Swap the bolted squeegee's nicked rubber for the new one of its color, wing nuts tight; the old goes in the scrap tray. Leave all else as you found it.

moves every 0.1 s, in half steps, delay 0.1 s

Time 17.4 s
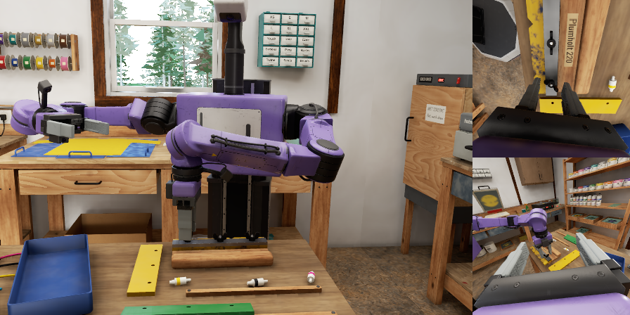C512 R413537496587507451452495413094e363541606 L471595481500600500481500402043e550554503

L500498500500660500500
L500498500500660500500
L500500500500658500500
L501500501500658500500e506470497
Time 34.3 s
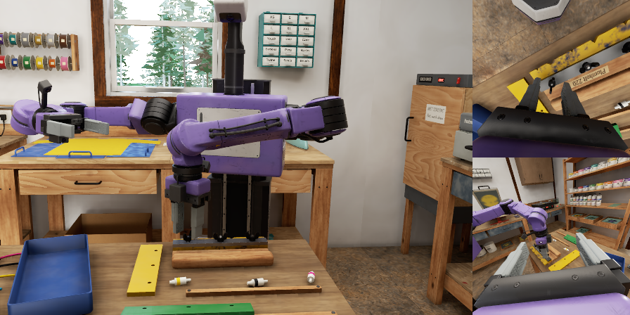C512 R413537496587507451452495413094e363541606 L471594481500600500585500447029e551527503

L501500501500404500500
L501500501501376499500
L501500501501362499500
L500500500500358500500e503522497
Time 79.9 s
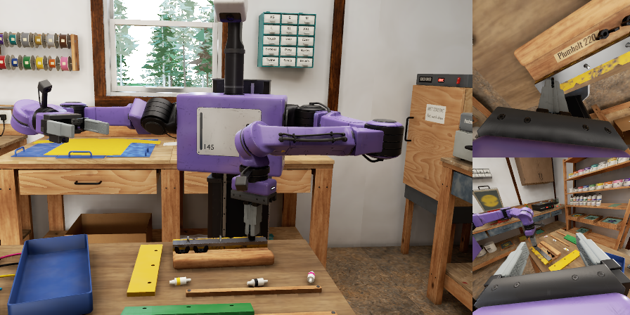C512 R413537496587507451452495413094e363541606 L508595486500600500413500549003e589541510

L501504499500362500500e499532501
L501504499500358500500
L501504499500356500500
L501504499500356500500
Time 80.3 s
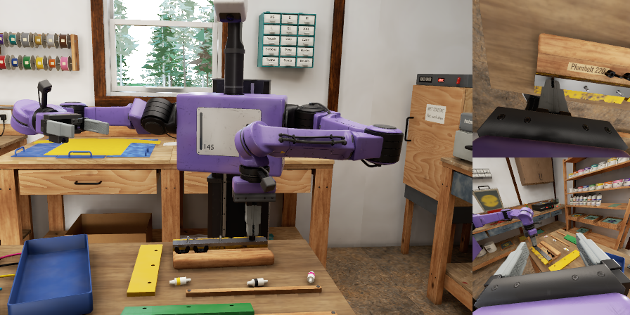C512 R413537496587507451452495413094e363541606 L508595486500600500402500480003e589545510

L501504499500356500500
L501504499501356501500
L501504499501356501500e493542504
L501504499501354501500
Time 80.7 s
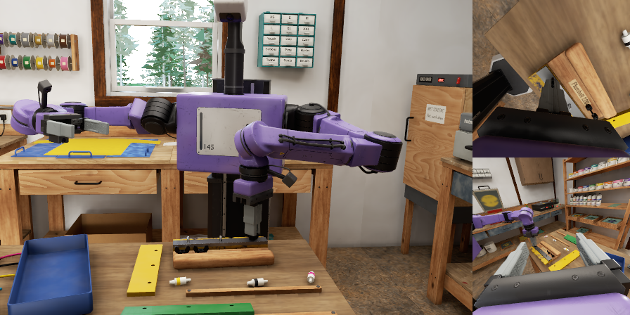C512 R413537496587507451452495413094e363541606 L508595486500600500446500416003e588549510

L501502499501354501500
L500500500501356501500
L500500500500356500500
L500500500500358500500
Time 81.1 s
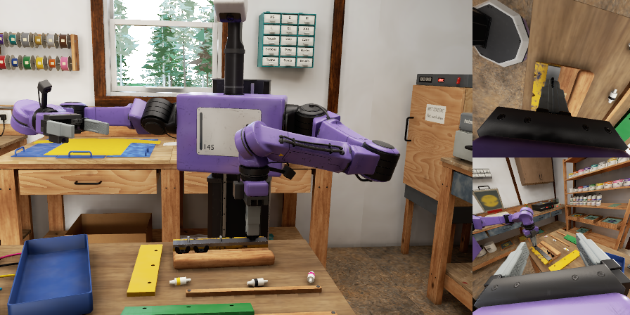C512 R413537496587507451452495413094e363541606 L508595486500600500523500403003e587556511

L500500500500364500500e482556510
L500500500500400500500e480558512
hold
hold
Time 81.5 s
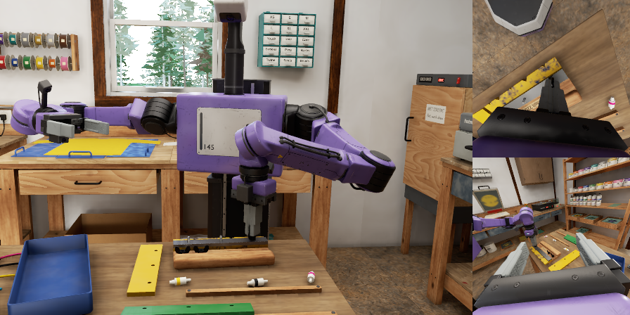C512 R414537496587507451452495413094e363541606 L508595486501600500583500444003e585563512

hold
hold
hold
L499500501500548500540
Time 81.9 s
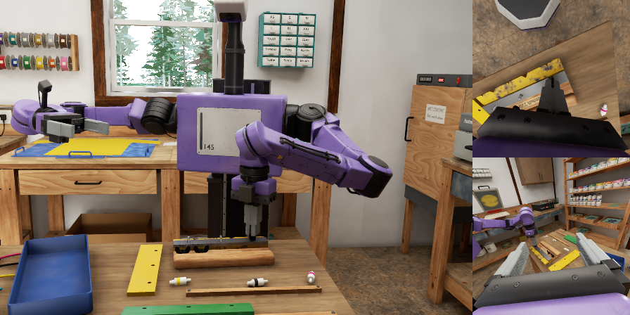C512 R414537496587507451452495413094e363541606 L508595485501600500588500452003e584565512

L499500501500598500500
L500500500501638501500
L500500500501654501500
L500500500501658501500
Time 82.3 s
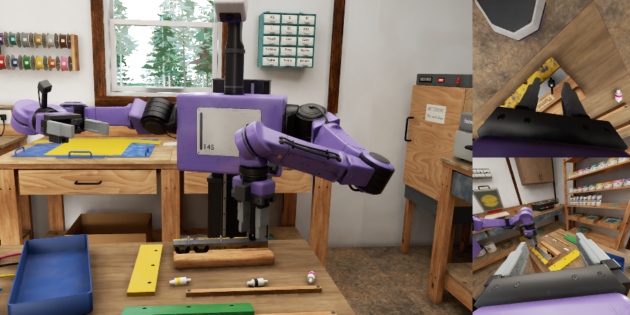C512 R413537496587507451452495413094e363541606 L508595486501600500561500421043e585562512

L500500500500660500500
L500498500500660500500
L500498500500660500500
L500498500500660500500e508466497
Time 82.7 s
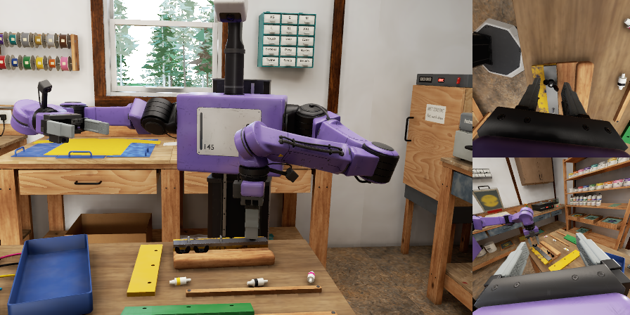C512 R414537496587507451452495413094e363541606 L508595486500600500477500403043e587555510

L500500500500660500500
L500500500500660500500
L500500500500660500500
L500500500501658501500
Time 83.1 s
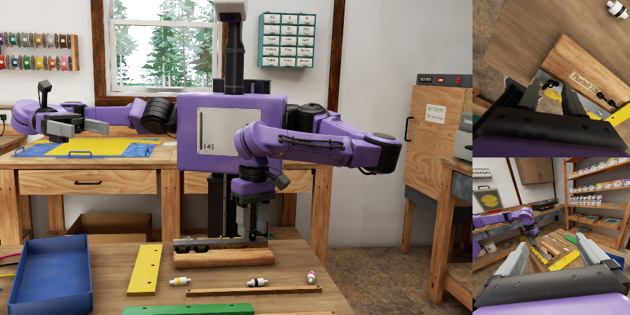C512 R414537496587507451452495413094e363541606 L508595486501600500410500457043e588549510

L500500500501658501500e506472500
L501500499500660500500
L503500500500660500500
L500498500500660500500
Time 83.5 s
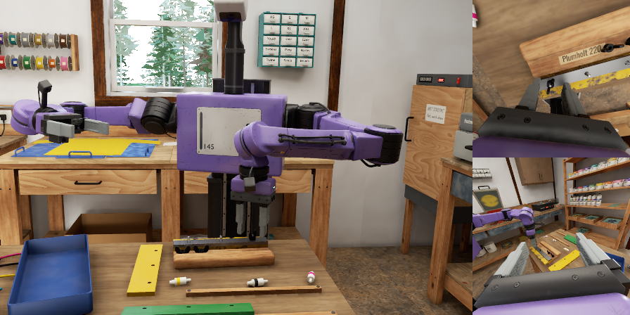C512 R414537496587507451452495413094e363541606 L508595486500600500410500544043e589543509

L500498500500660500500
L500500500500660500500e500474500
L500500500500660500500
L501500501500660500500
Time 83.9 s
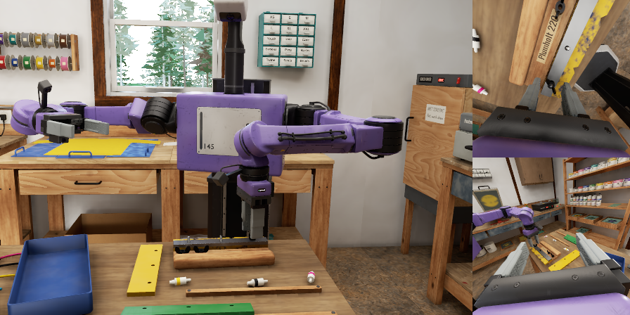C512 R413537496587507451452495413094e363541606 L508595485500600500478500598043e589538509

L500498500501660501500
L500500500500660500500e499474501
L500500500500660500500
L500500500500660500500
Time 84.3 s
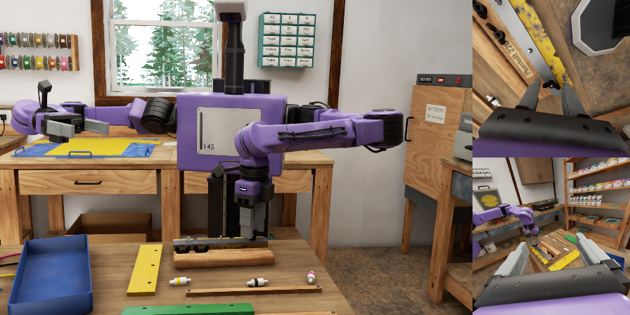C512 R414537496587507451452495413094e363541606 L508595486500600500563500578043e589533510

L500498500500660500500e499480501
L500498500500660500500
L500500500500652500500
L500500500500610500500
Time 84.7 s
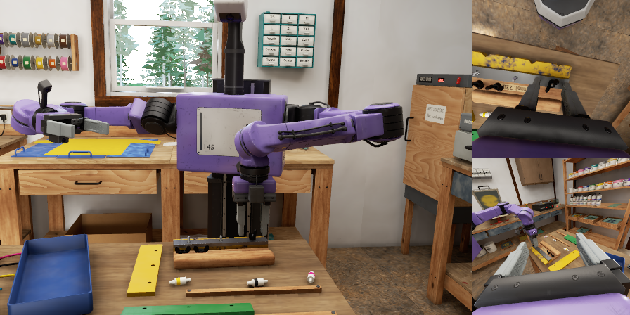C512 R413537496587507451452495413094e363541606 L508595486500600500600500499043e588530510

hold
L500500500500524500500
hold
hold
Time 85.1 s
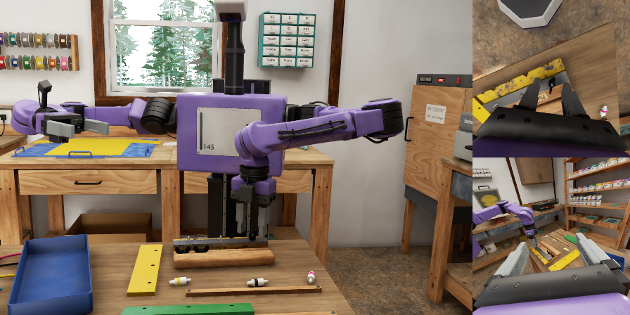C512 R413537496587507451452495413094e363541606 L508595485500600500589500453043e588528510

hold
hold
L501500501500492500460
L501500501500478500460
L500500500500436500465
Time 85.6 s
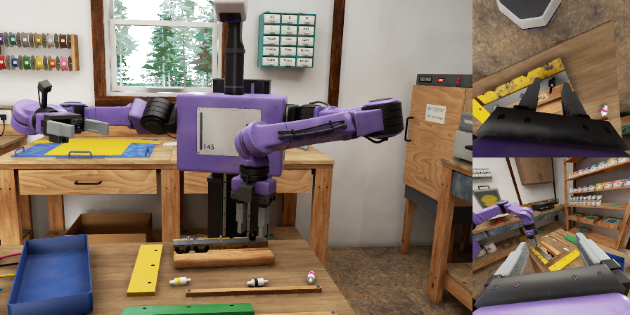C512 R413537496587507451452495413094e363541606 L508595485500600500588500453036e588528510

L500502500500394500500e500522497
L500502500500362500500
L500504500500348500500
L500504500500344500500
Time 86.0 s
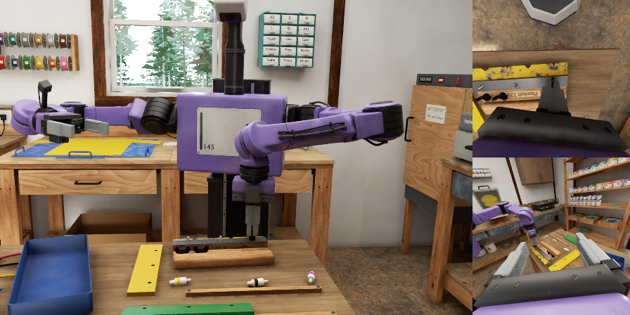C512 R414537496587507451452495413094e363541606 L508595486500600500600500499003e588530510

L500504500500342500500
L500504500500342500500e506530500
L499504499500342500500
L499504499500342500500
